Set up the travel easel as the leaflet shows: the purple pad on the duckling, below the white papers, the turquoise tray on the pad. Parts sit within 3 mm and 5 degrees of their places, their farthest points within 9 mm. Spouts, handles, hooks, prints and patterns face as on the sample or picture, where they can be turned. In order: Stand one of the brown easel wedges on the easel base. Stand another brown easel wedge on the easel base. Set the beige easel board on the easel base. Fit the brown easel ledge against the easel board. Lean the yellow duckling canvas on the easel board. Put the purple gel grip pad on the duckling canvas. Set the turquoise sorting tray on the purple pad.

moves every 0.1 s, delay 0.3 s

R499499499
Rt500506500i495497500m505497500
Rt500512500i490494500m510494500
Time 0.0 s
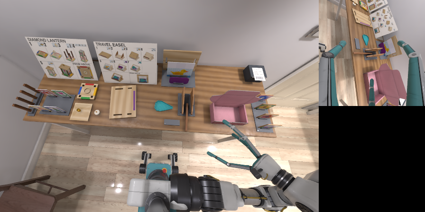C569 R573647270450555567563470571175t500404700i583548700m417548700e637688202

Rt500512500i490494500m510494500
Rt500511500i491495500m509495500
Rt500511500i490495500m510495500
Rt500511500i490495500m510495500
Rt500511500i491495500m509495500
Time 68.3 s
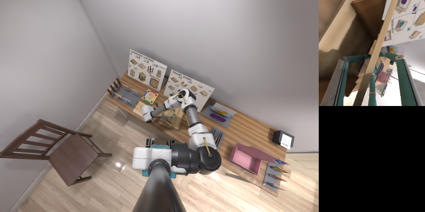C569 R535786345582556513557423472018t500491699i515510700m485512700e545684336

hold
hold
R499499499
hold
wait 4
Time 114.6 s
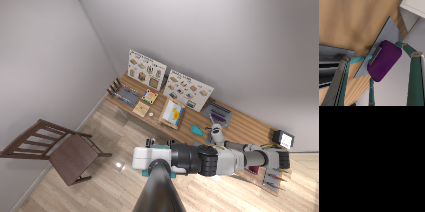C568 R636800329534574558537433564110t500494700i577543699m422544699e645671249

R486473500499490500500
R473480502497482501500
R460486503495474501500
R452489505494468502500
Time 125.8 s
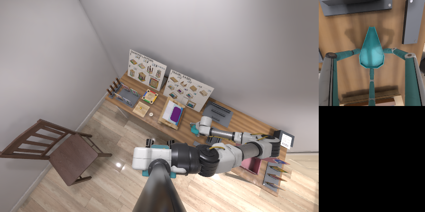C569 R588805309500600500409500458078t500454699i540523699m461523699e642676263

R499491499i492495499
R499484500
R496478506503496499500
R492476513505492497500
R487479525510484494500
R481482536514477492500
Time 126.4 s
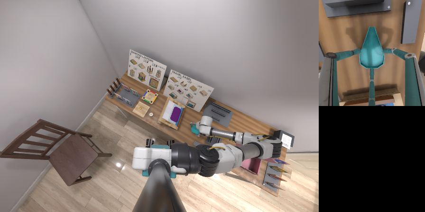C569 R587801310500600501410500457078t500454699i540523699m461523699e643674262

R476484543516471491500
R473483545516467491500
R470481544514465492500
R468480541512464493500e494503520
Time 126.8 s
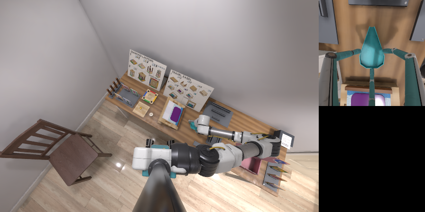C569 R583794322506599516424515437078t500454699i540523699m461523699e642676266

R466479535509463495500
R465479530506462497500
R465481522504462498500
R464482516503461499500
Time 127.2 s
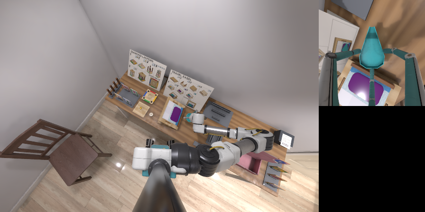C569 R572788338504594533459531414078t500454699i540523699m461523699e639679274

R464486507503461500500
R465489500502461502500
R467495492501462504500
R469499487500463505500
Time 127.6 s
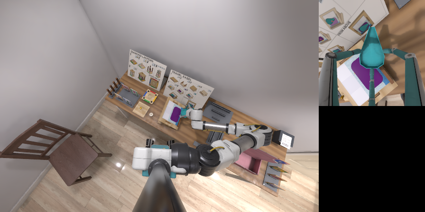C569 R559782345489593535503535406078t500454699i540523699m461523699e638677278

R474503484498467507500
R479504485497473507500
R485504488497481506500e499488509
R490503491498487504500e499491507
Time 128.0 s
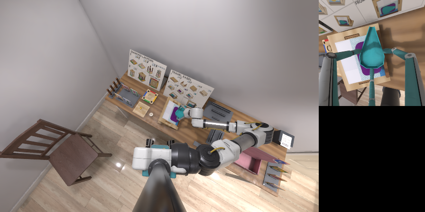C569 R547781341470592526541537416078t500454699i540523699m461523699e638674280

R494501495499493502500
hold
hold
hold
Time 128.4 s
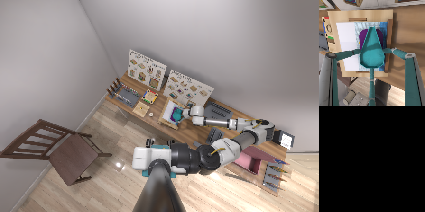C569 R542783337461590516554537424078t500454699i540523699m461523699e638671283

hold
hold
hold
R499499498
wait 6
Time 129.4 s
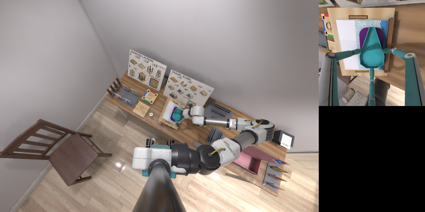C569 R542783336461591516554537425078t500454699i540523699m461523699e638671283

R497503500
R495507501
R493510501500499500500
R493510501
R494508500
R496506500
R497503500
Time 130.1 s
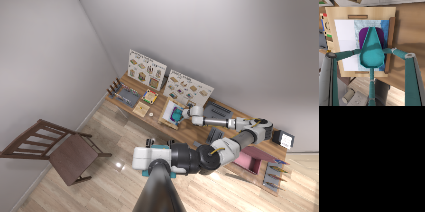C569 R541785337461591516555537425078t500454699i540523699m461523699e636673285

hold
hold
Rt500504500i494497500m506497500
Rt500501500i498499500m502499500
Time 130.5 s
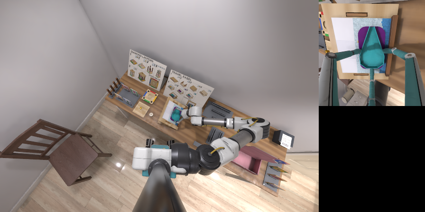C569 R540788337460590516555537425078t500455699i539523699m461523699e635674286

Rt500499500i501500500m499500500
Rt500499500i501500500m499501500
Rt500498500i502501500m498501500
Rt500497500i502501500m498501500
Rt500495500i504502500m496502500
Rm496502500
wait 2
R499498499
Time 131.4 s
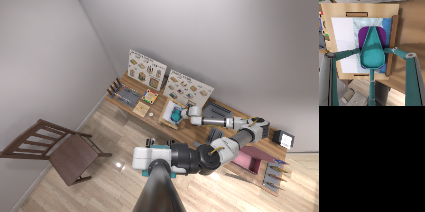C569 R540788337460590516555537425087t500449699i544525699m457525699e635674286

R502492498
R505485497
R508476495
R511468494
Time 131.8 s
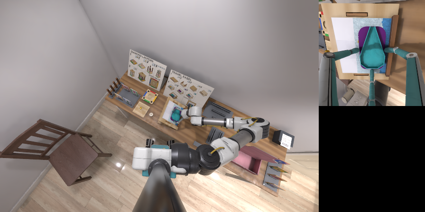C569 R540787337460590516555537425091t500448699i545526699m456526699e636674286

R511459494
R510452494
R508450495
R506454495
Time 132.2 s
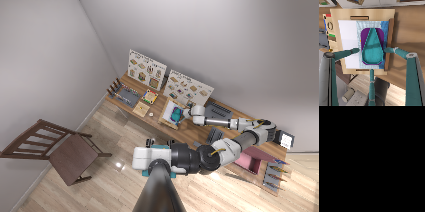C569 R544777336460590516555537425091t500448699i545526699m456526699e639668280

R504465496
R502476498
R500487499
R499494499
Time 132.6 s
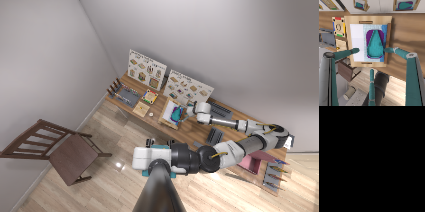C569 R547761335460590516555537425091t500448699i545526699m456526699e643661273

hold
hold
hold
hold
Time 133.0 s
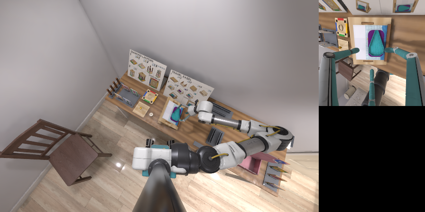C569 R547758334460590516555537425091t500448699i545526699m456526699e643660271

hold
hold
hold
hold
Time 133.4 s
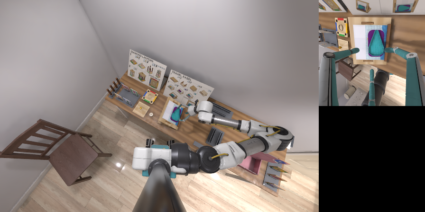C569 R547758334460590516555537425091t500448699i545526699m456526699e643660271

hold
hold
